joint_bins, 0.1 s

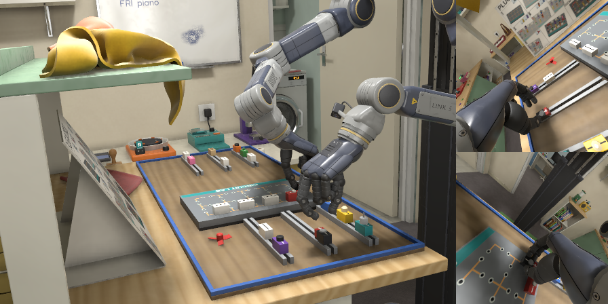R joints -8 65 -86 46 99 -99 -128, 389 42 62, -2 0 -100, -100 -4 2, 13, tips 15 32 124, 23 60 125, 6 59 125, -10 43 56, -22 42 51. L joints 87 28 -88 107 23 -69 9, 462 283 87, 0 0 -100, -100 0 0, 26, tips 15 -26 124, 24 -67 125, 6 -67 125, -10 -40 66, -22 -39 60. Torso joints 639. Base. Camera 881 1039 424, -29 -92 -24, -95 32 -6

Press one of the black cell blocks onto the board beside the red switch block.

127 127 128 127 127 129 127 0 128 128 128 128 128 128 128 128 128 128 128 128 128 128 128 128 128 128 128 128 128 128 69 128 128 128 128 128 128 128 128 128 128 128 128 128 128 128 128 128 128 128
